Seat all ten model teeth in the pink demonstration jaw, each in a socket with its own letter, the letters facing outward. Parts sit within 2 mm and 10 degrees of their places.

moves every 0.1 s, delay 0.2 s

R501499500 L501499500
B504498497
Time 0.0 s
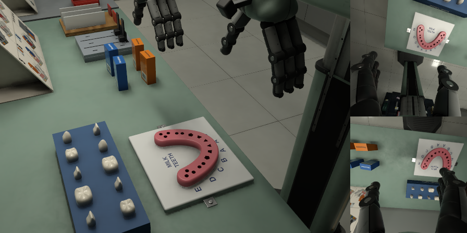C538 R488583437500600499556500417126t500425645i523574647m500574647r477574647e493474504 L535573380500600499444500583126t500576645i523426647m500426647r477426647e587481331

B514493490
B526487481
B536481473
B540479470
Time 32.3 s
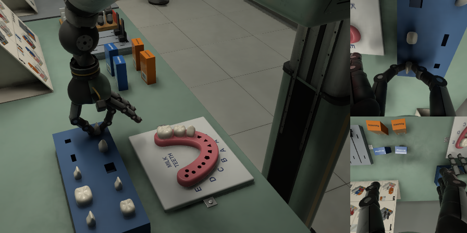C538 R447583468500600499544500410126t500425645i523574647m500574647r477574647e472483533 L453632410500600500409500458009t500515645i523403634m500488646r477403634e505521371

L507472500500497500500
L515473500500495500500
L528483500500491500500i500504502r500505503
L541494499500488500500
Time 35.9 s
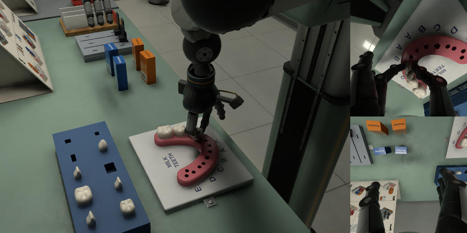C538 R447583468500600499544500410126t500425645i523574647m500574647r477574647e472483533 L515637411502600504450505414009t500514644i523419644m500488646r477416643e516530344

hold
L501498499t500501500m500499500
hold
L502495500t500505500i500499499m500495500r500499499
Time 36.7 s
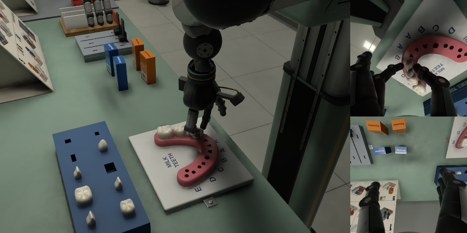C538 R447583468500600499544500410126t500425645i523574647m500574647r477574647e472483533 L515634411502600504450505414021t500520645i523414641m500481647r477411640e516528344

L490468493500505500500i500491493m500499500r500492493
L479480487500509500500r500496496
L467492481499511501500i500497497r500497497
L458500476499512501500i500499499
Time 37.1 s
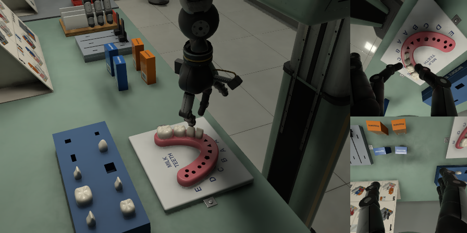C538 R447583469500600499544500410126t500425645i523574647m500574647r477574647e472483533 L512622409502600504445505416025t500522645i523399631m500479647r477400631e518518342

L453500473500512501500
L452500473500511501500e503492498
L452500473499512502500
L452499473499512502500
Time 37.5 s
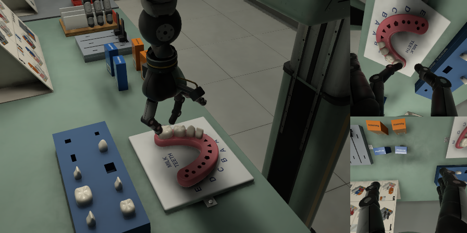C538 R446583468500600499544500410126t500425645i523574647m500574647r477574647e472483533 L492621398502600503431504427026t500522645i523397629m500479647r477398629e521515338

L452499472499512501500
L453499472499512501500
L452499472499512502500
L457500476499512502500e488501520
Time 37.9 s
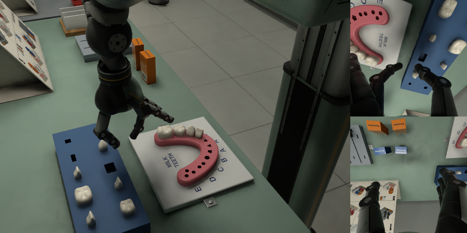C538 R447583468500600499544500410126t500425645i523574647m500574647r477574647e472483534 L471621386501600502419502441026t500522645i523397629m500479647r477398629e519513341

L462501479499512501500e488502521
L473505485499509501500e489506519
L485512491500505501500
L495519496500502501500
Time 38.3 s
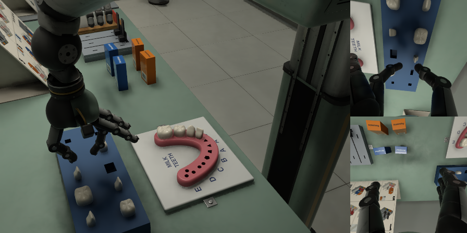C538 R447583468500600499544500410126t500425645i523574647m500574647r477574647e472483534 L453621376501600500410501456026t500522645i523397629m500479647r477398629e514513349

L500523498
L502519500
L502512499
L502505500
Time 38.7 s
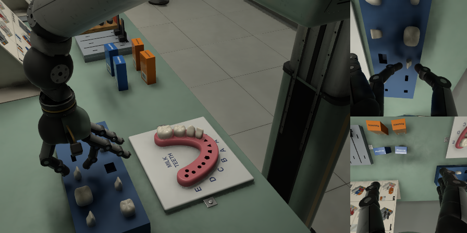C538 R447583468500600499544500410126t500425645i523574647m500574647r477574647e472483534 L450630374500600500409500459026t500522645i523397629m500479647r477398629e512519352

hold
hold
hold
L501500499500501501500t500499500m500502500
L501501498500502500500t500496500m500505500
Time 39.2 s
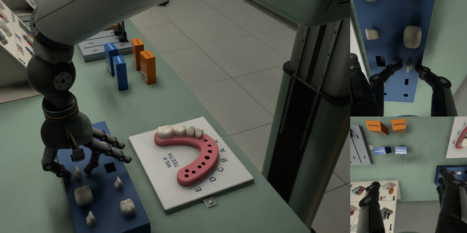C538 R447583468500600499544500410126t500425645i523574647m500574647r477574647e472483534 L450632374500600500409500459026t500522645i523397629m500479647r477398629e511521353

Lm500505500e499507501
L501499500t500496500m500505500
Lt500496500m500505500
Lt500496500m500505500
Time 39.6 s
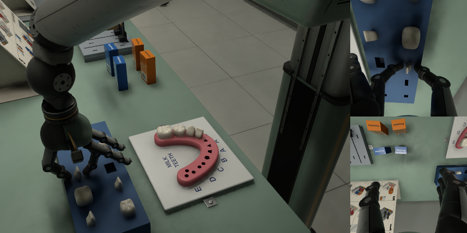C538 R447583468500600499544500410126t500425645i523574647m500574647r477574647e472484534 L450633374500600500408500460020t500520645i523397629m500483647r477398629e511522353

Lt500496500m500505500
Lt500496500m500504500
Lt500499500m500503499
Lt500496498i500502502m500509496r500502502
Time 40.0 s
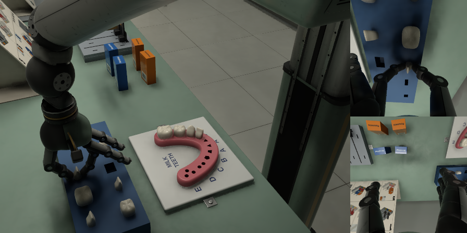C538 R447583468500600499544500410126t500425645i523574647m500574647r477574647e472484534 L450633374500600500408500460011t500516645i523397629m500487647r477398629e511522352

L502498499t500493497i500506505m500514494r500506505
L502494499t500491496m500515493
L501488500i500506505r500506505
L501482500i500506505r500506505
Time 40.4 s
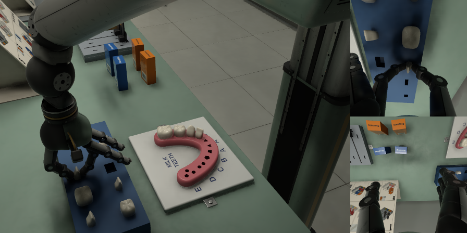C538 R447583468500600499544500410126t500425645i523574647m500574647r477574647e472484534 L450633374500600500408500460009t500515645i523399631m500489647r477400631e511522352

L503477500t500491497i500506505r500507505
L507472502i500507505r500507505
L513472505500498500500r500507504
L526482511500496500500r500507504
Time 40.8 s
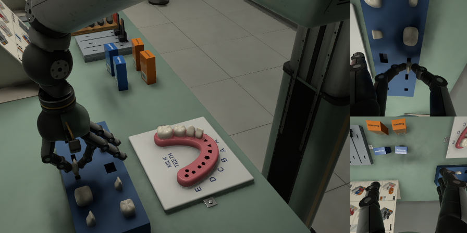C538 R447583468500600499544500410126t500425645i523574647m500574647r477574647e472484534 L450626374500600500408500460008t500515644i523406637m500489646r477407637e513518351

L539494517500496500500
L547499520500496500500i500502501m500514494r500506503e511495483
L552500523500496500500e510494486
L554500525500495500500t500491496i500502501r500504502
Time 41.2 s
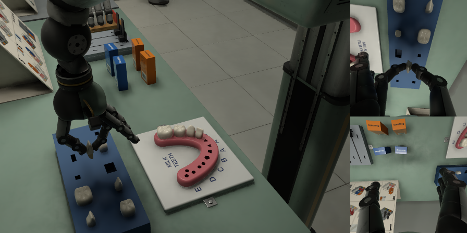C538 R447583468500600499544500410126t500425645i523574647m500574647r477574647e472484534 L460618379499600500410500456008t500515645i523411640m500489646r477415642e517512344

L554500525500495499500i500503502r500504502
L554500524500496499500
L553501524501496499500
L553501524501495499500e499503500
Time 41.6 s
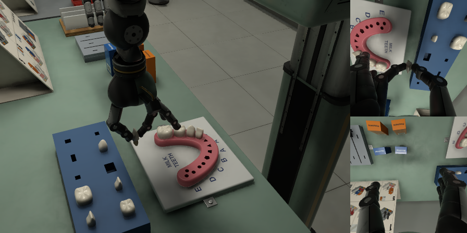C538 R447583468500600499544500410126t500425645i523574647m500574647r477574647e472483534 L483619390499600499414499450008t500515644i523414641m500489646r477420644e521510339

L553501524500495500500i500499499e494502508
L549500522500496500500
L543501519500496499500i500500499
L530508513500497499500i500502501
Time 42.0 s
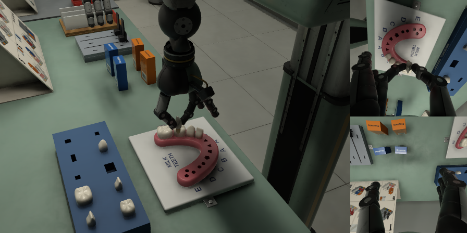C538 R447583468500600499544500410126t500425645i523574647m500574647r477574647e472483533 L505619401499600500417499444008t500515644i523416643m500489646r477422645e521511339

L519515508500498499500i500504502
L509519503i500505502
L504520500
L501514499
